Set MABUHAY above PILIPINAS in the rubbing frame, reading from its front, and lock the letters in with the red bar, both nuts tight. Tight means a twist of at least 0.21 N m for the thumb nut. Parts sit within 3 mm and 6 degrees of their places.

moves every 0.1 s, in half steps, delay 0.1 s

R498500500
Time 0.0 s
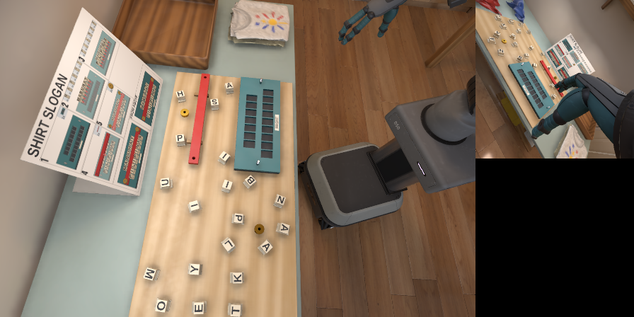C568 R579600370500600500403500474081t513490603i518589604m503590605e674552347

Rm500499500
Ri498500500m500484499
Ri496500500m500463488
Ri496500500m501453468
Ri497500500m502464463
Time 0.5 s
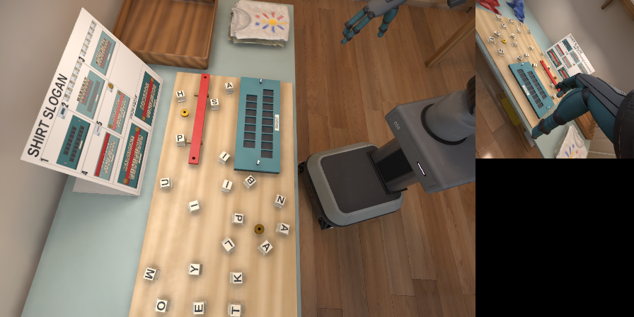C568 R579600370500600500403500474073t513490603i515589604m503563600e674552347

Rm501483472
hold
Rm500498494
Rm500500496
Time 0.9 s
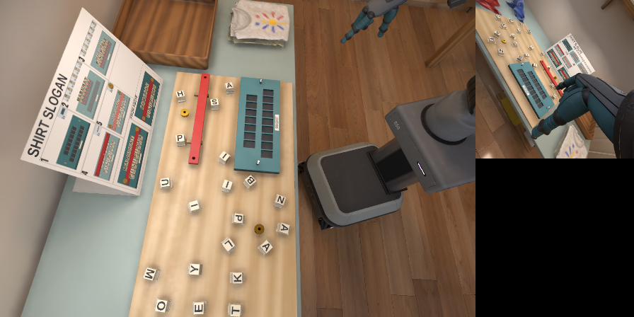C568 R579600370500600500403500474060t513489603i513589604m505536565e674552347

B503502498
B510506493
B520512485
B531518478
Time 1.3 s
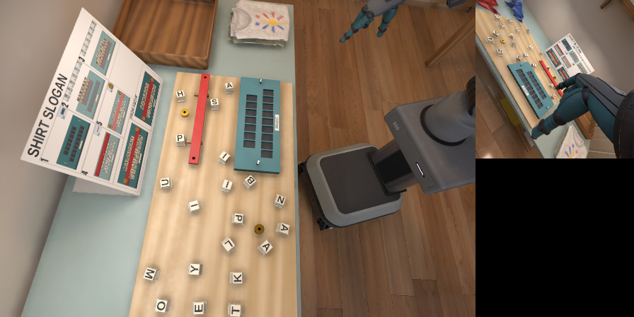C568 R576600369500600500403500476061t513489603i513589604m505537562e671552344

B540524472
B548528466
B554531462
B558533459
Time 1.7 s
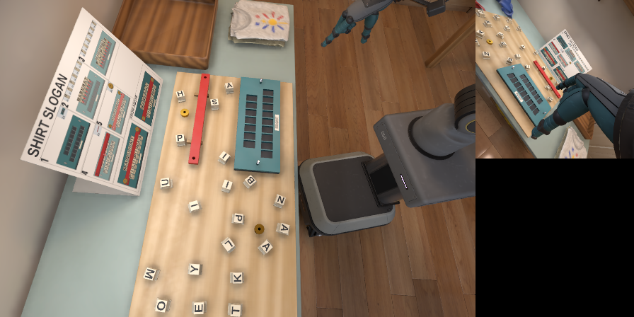C568 R563600364500600500401500486061t513489603i513589604m505537562e655552331

B560534457
B560533457
B558532459
B553530462
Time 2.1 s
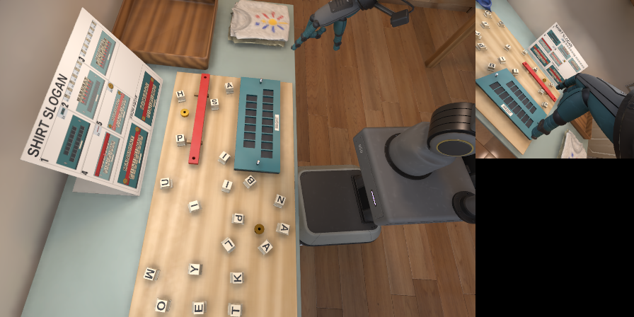C568 R544600359500600500400500498061t513489603i513589604m505537562e633552315

B547527467
B539523472
B530518479
B519512486
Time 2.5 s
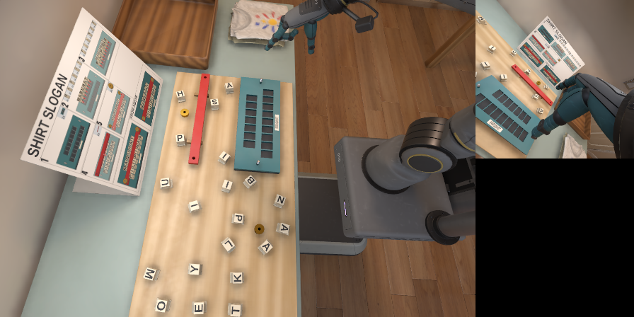C568 R531600357500600500400500506061t513489603i513589604m505537562e616552306

B509506493
hold
hold
hold
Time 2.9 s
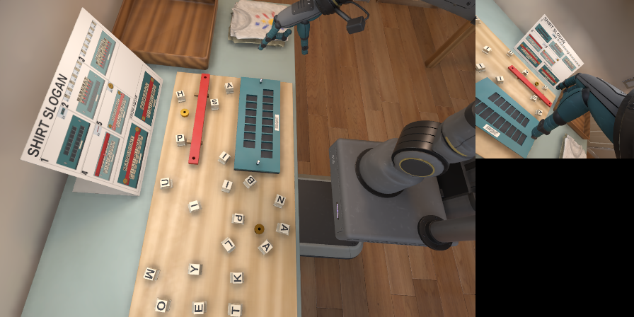C568 R530600357500600500400500507061t513489603i513589604m505537562e614552305

hold
R502504486500490500500t500502501i500498501
R507510469500476500500t500507501i500493501
R514516444500456500500t500512501i500489501
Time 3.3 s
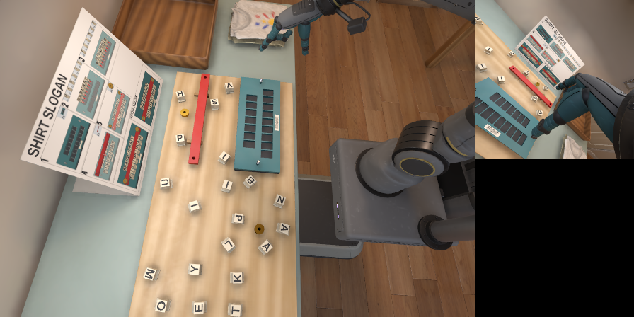C568 R531601356500600500400500504060t513490603i513588604m505537562e614552305

R520522425500438500500t500512501i500488501
R528530402500420500500i500492499
R530536390500406498500t500506499i500492499
R532538386498400498500t500503498i500492499
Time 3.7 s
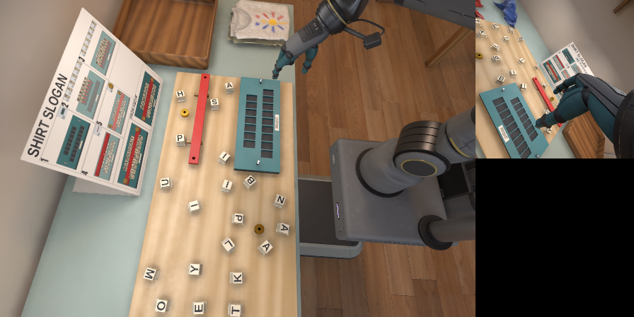C568 R536606339500600501409500458038t513504605i513573605m505537562e618552304

R528538386498396498500t500507499i500495500
R526540391498396498500t500502500i500496500
R523540393498394498500t500517498i501482497m501500498
R519540395498394498500t500503500i500499500m501500500
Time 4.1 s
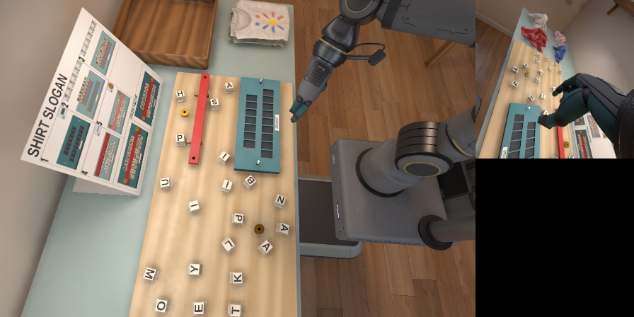C568 R541613320500600501453501412027t513511604i513563605m505537562e617552305

R515540398498396498500t500509499i500493499
R511540398498396500500t500496500i499508501m500500501
R507538401500396500500
R501538399500396500500
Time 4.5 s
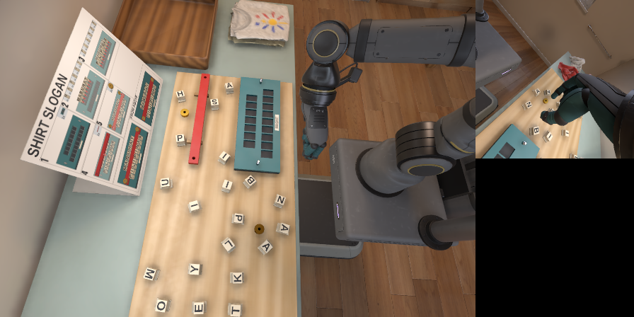C568 R544620301500600500516500401023t513514604i513563605m506537562e609552307

R495536398500398498500
R491532396498398498500
R489526397498400498500
R487524403498408500500
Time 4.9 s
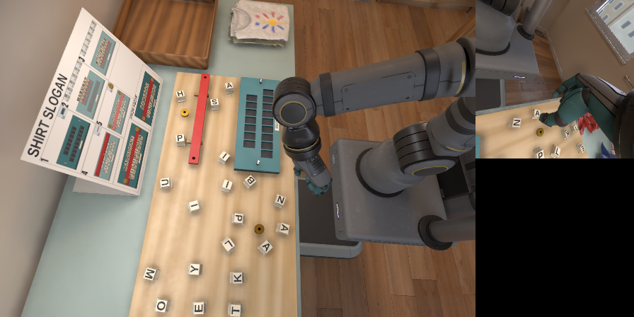C568 R543626282501600500572500431026t513512604i513566605m505537562e595553304

R487526415500422500500
R487530435500440502500
R491528455498458500500
R495518474498478502500
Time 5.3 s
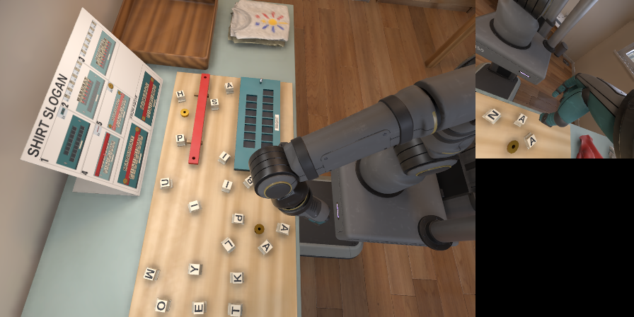C568 R542631269500600501594500466026t513512604i513566605m505537562e584557300

R497508490
hold
R500500502500500500500
hold
R500500502
R498506502e498508502
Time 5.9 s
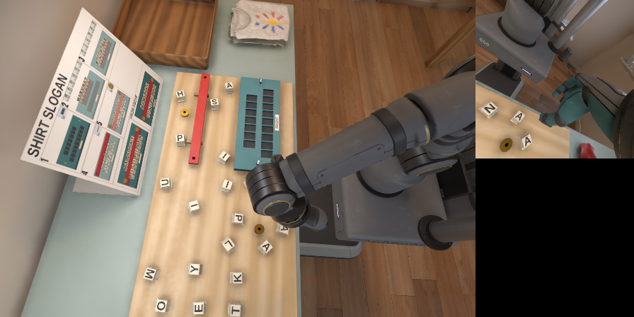C568 R541633268500600500595500470026t513512604i513566605m505537562e583558299

R498518502e498520502
R500536502e498536502
R500550502e498546500
R500560502e496552500
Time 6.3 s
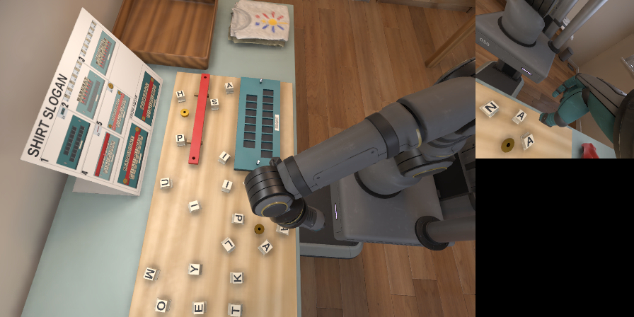C568 R541638268500600500595500470026t513512604i513566605m505537562e583563299

R498556500e498552498
R500554500e498552500
R500550500e500550500
R500550502e500550500
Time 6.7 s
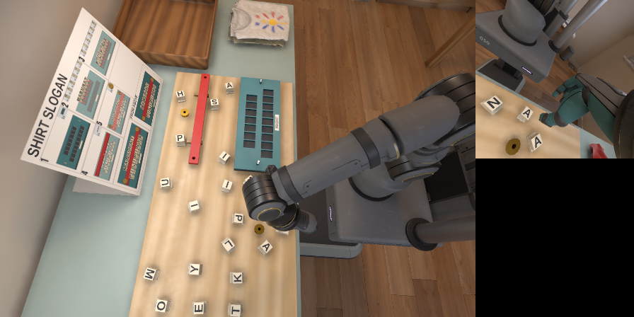C568 R541649267500600500595500470026t513512604i513566605m505537562e583572299

R498546502e500550500
R500548502e500550500
R500548502e500550500
R500548502e500550500
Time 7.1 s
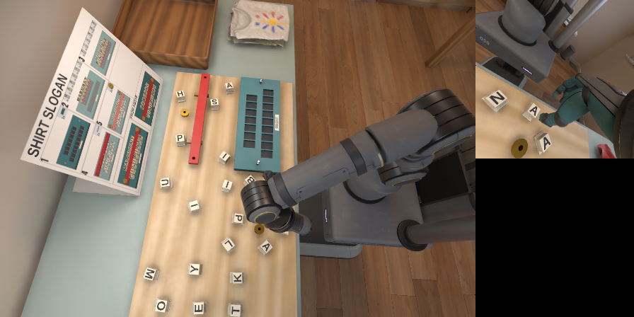C568 R541657268500600500595500470026t513512604i513566605m505537562e583581299

R498546502e500550500
R498540502e502548500
R500530500e504542500
R500514500
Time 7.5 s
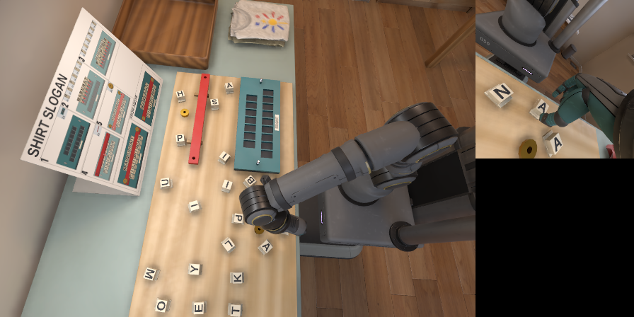C568 R541665268500600500595500470026t513512604i513566605m505537562e583590299

hold
hold
hold
hold
R502518502t500501500i500499500
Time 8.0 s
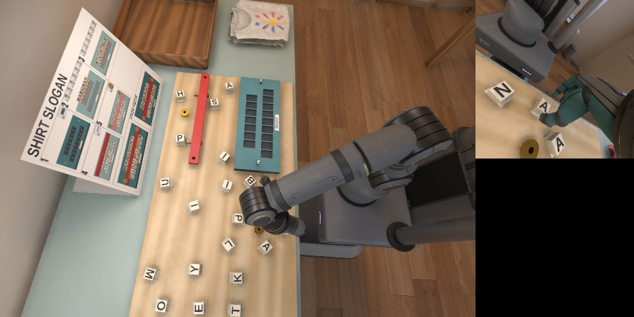C568 R541665268500600500595500470026t513512604i513566605m505537562e583591299

R504532500t500505500i500495500
R504538500
R502528500t500505500i500496500
R502516502t500504500i500496500
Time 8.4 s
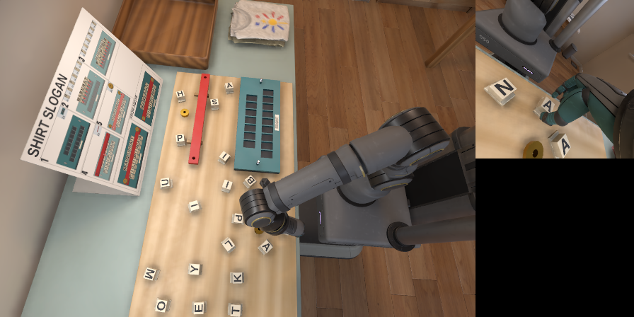C568 R542670267500600500595500470021t513515604i513562605m505537562e582592299

R500506502i500496500
Rt500503500i500496500
Rt500503500i500496500
Rt500503500i500496500
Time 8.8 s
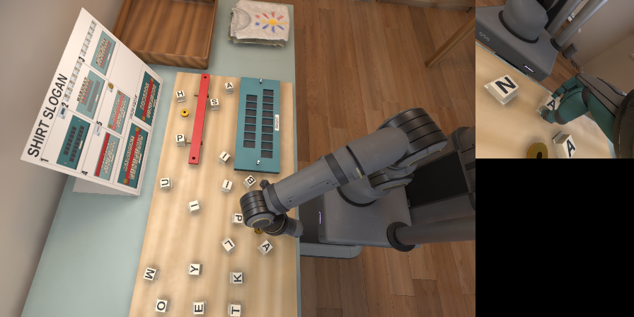C568 R542672267500600500595500470016t513519604i513558605m505537562e581592299

R500498500t500503500i500496500
R500494500t500503500i500499500
R500486500i501497499
R500470502t500505499i501494498m500500497
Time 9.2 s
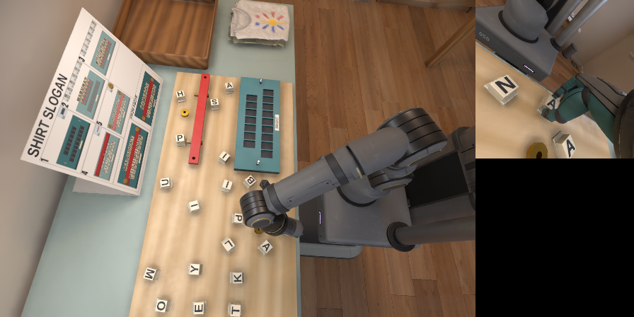C568 R542671267500600500595500470012t513521604i513556605m505537562e582592299

R498454504
R497440512500510500500t500507499i500493499
R492436521500522498500m500500497
R488434539500544498500i501494499
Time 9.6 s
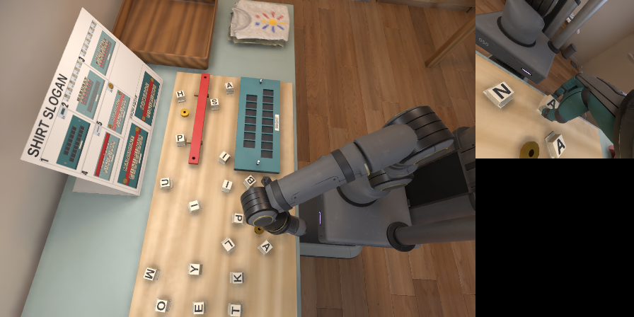C568 R542663268500600500594500467011t513522604i513554605m506537559e586590300

R484440554500560500500m500500497
R479460571500580500500
R475482581500592500500m500500497
R471496588500600500500
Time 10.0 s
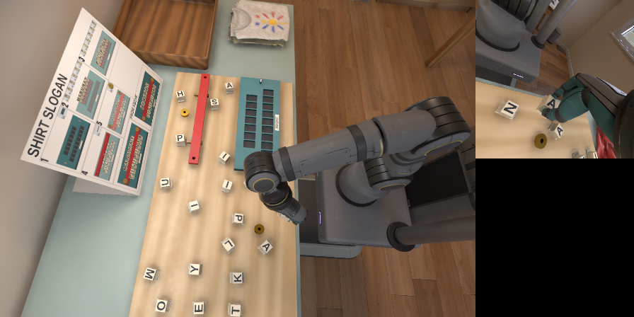C568 R539654276500600500579500439011t513522605i513554605m506537556e591588303

R471498590500602500500
R473498589500604500500
R474500591500604500500
R474500591500602500500
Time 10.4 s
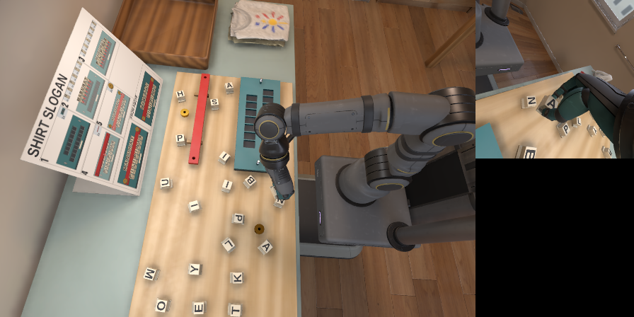C568 R533654294500600500519500402011t513522605i513554605m506537554e600586307

R473500589500602500500
R473500589500602500500
R473500589502604500500
R471500590502602500500
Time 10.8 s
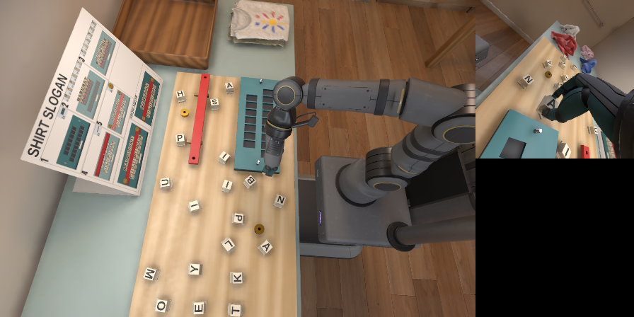C568 R528654310501600499456500410011t513522605i513554605m506537554e607585308

R471500588502602500500
R471508590502602500500
R473516587502602502500
R474526579502592502500
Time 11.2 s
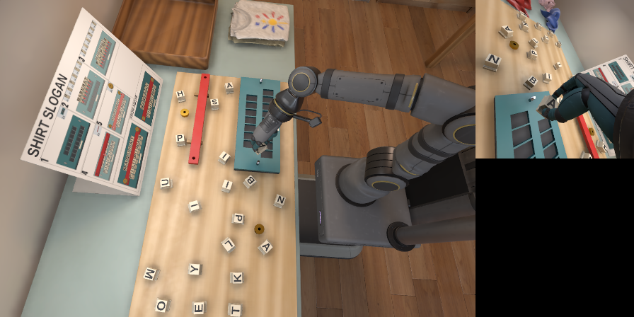C568 R523655326501600499411501454011t513522605i513554605m506537554e611585307

R479528567502580502500
R484530552502560500500
R488528536502542500500
R492520519502522500500t501506498m500501500
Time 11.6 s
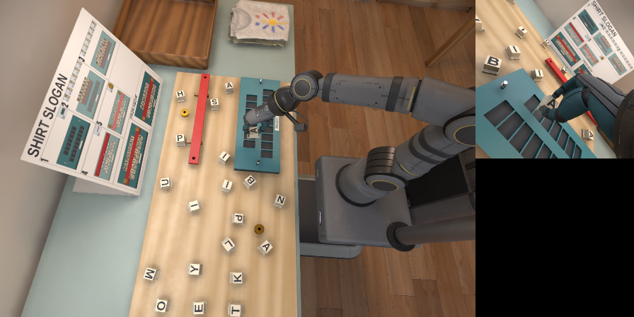C568 R519660338500600499400500500011t513522605i513554605m506537554e610585307

hold
hold
hold
hold
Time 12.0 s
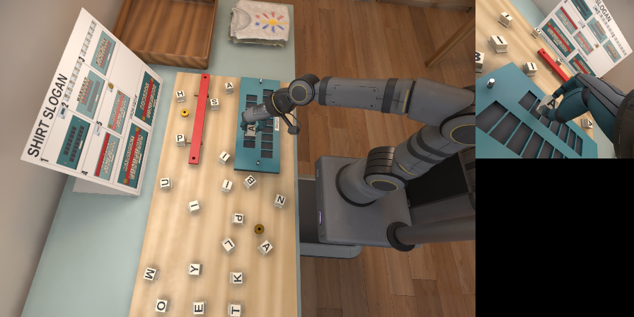C568 R519661339500600500400500507012t513522604i513554605m506538554e609585307

R500504500500502502500
R500510500500502504500
R500512500
R498514502
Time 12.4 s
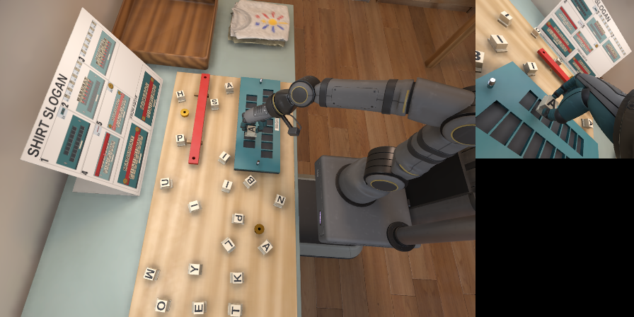C568 R519663339499600500400499508012t513522604i513554605m506538554e609585307

R500514502
R500514500
R500512500
R498512500
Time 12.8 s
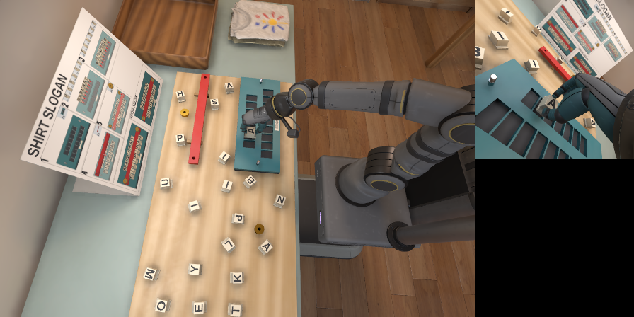C568 R519665339499600500400499508012t513522604i513554605m506538554e609585307

R498514502
R498514502
R500514500
R500514500
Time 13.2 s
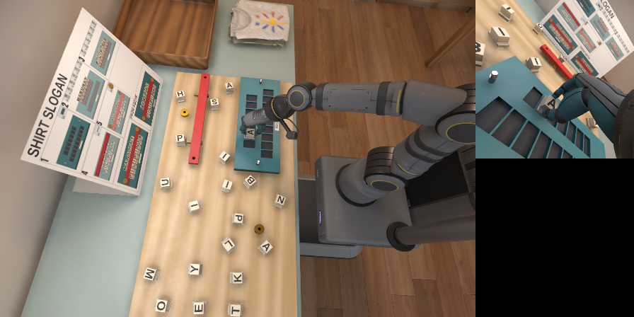C568 R519668339498600500400498508012t513522604i513554605m506538554e607585308

R500512500
hold
hold
hold
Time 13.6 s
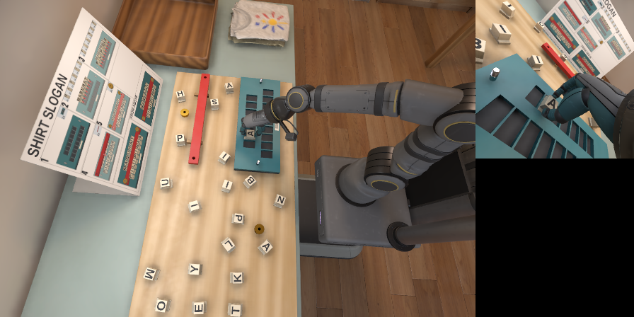C568 R519669339498600500400498508013t513521604i513555605m506538554e606585308

Rt501503499i500497499
R498502500t500499500i500499500
Ri500501500
Rt500498500i500502500
R500498500t500498500i500503500
R500492500t500497500i500504500
R500478502t500492500i500511500m500499503
R498462500t500494500i500509500m500500505
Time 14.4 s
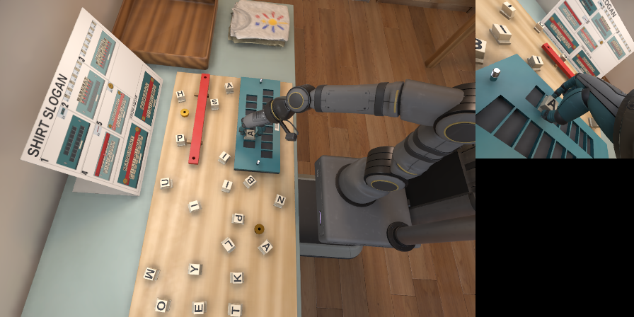C568 R519668339498600500400498508019t513517604i513560605m506537555e607585308

R491448489498502500500m500500505
R483438474496502500500m500500505
R469436451490504501500
R456440432486504502500
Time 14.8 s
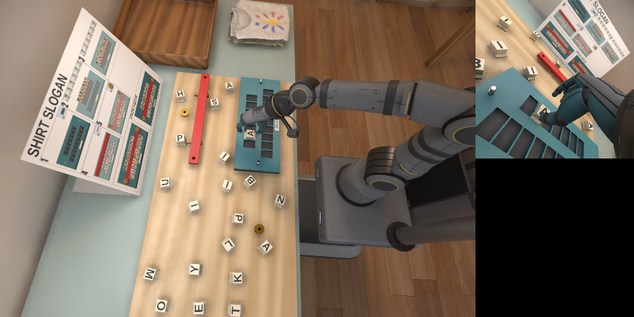C568 R516658335498600498400498509026t513513604i513566605m506537561e610585306

R440460412482504502500
R429482397480506502500
R419498388478506502500m500500501
R415500382478506502500
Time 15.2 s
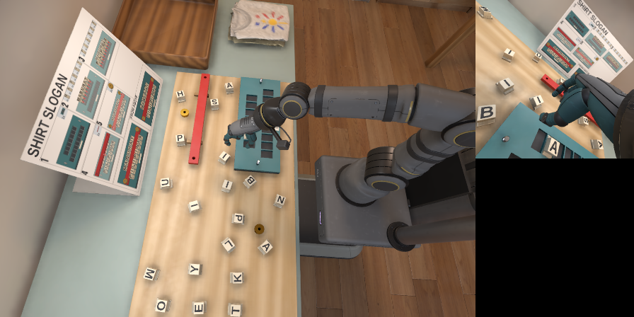C568 R505653317497599486401499513026t513513604i513566605m506537562e606585306

R413500381476506503500
R408502379476508505500
R404506376476508505500
R402512372477508507500
